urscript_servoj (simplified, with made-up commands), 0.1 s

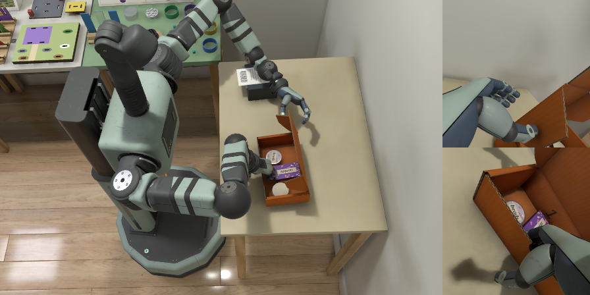R joints 111 13 65 122 61 20 -3, 400 -16 821, -17 -6 -98, 93 32 -18, 48, tips 13 9 105, 17 68 106, 3 70 105, -11 70 102. L joints 114 62 29 114 -31 -6 -14, 502 140 939, 2 -98 -21, -100 -2 0, 53, tips 12 -8 104, 18 -73 105, 3 -74 105, -10 -73 102. Torso joints 655. Base. Camera 422 -620 2155, -11 46 -88, 99 12 -5
right: servoj([1.9346, 0.2318, 1.1381, 2.1310, 1.0732, 0.3439, -0.0531])
right: rq_move(105)
right: set_thumb([0.013, 0.009, 0.105])
right: set_index([0.017, 0.068, 0.106])
right: set_middle([0.003, 0.070, 0.105])
right: set_ring([-0.011, 0.070, 0.102])
left: servoj([1.9813, 1.0774, 0.5015, 1.9914, -0.5442, -0.0989, -0.2369])
left: rq_move(89)
left: set_thumb([0.012, -0.008, 0.104])
left: set_index([0.018, -0.073, 0.105])
left: set_middle([0.003, -0.074, 0.105])
left: set_ring([-0.010, -0.073, 0.102])
set_torso([0.655])
set_base([0.000, 0.000, 0.0000])

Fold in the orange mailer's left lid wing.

right: servoj([1.9218, 0.2293, 1.1322, 2.1184, 1.0651, 0.3312, -0.0683])
right: rq_move(91)
right: set_index([0.019, 0.076, 0.106])
right: set_middle([0.003, 0.071, 0.106])
right: set_ring([-0.010, 0.071, 0.102])
left: servoj([1.9425, 1.0043, 0.5377, 2.0257, -0.5652, 0.0107, -0.2370])
left: rq_move(72)
left: set_thumb([0.012, -0.003, 0.104])
left: set_index([0.018, -0.074, 0.105])
set_base([0.000, 0.000, -0.0001])
